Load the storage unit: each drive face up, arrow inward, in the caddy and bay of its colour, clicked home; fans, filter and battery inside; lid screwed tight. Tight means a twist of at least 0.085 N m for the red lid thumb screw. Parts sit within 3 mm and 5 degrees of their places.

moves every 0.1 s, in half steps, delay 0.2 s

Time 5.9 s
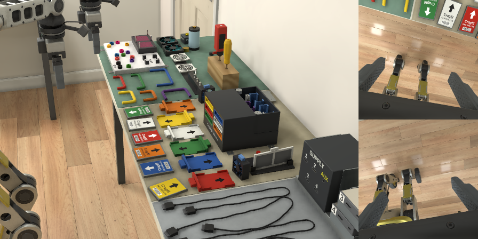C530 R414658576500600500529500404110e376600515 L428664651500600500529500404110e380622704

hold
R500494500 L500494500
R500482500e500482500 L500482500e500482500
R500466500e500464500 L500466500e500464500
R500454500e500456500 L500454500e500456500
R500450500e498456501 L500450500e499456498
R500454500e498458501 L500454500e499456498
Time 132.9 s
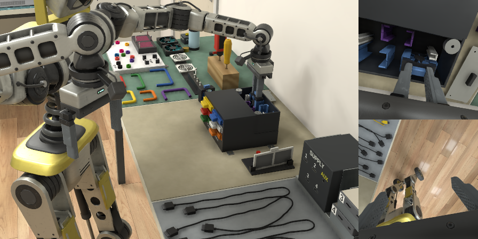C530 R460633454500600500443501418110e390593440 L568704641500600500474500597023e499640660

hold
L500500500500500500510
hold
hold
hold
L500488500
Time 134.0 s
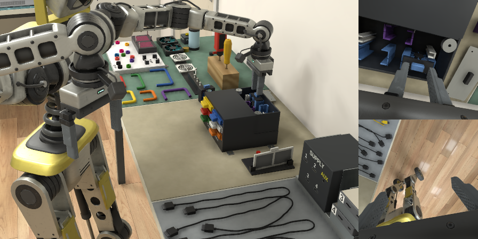C530 R460633454500600500443501418110e390593440 L567699642500600500470500595033e498638662

L436506568501424502503
L436508568500422500500
L436508568500422500500
L436512568500422500500
L436514568500422500500
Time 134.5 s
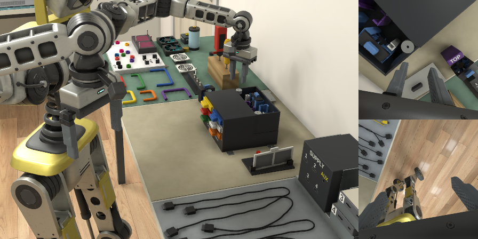C530 R460633454500600500443501418110e390593440 L551698660500600500418500557036e482631675

L438516567500422500500
L440520567500424500503e452474515
L441528562501428502500
L455536548500444500500
L475542528500470500500
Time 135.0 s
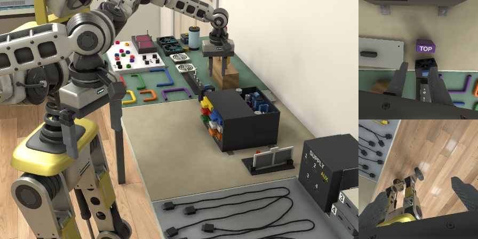C530 R460633454500600500443501418110e390593440 L534702678500600500401500487039e466622681

L491534511500488500500
hold
L500504500
hold
hold
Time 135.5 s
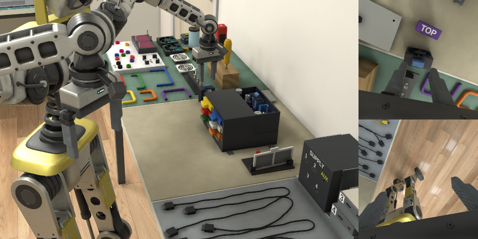C530 R460633454500600500443500418110e390593440 L527710685500600500409500460039e464621681

L500514500
L500526500
L500530500
L500528500
L500520500
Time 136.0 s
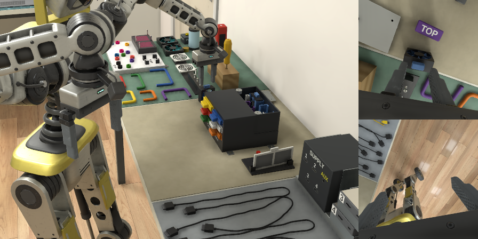C530 R460633454500600500443501418110e390593440 L527714685500600500408500460039e465622681

L500512500
hold
hold
L500500500501498502473
hold
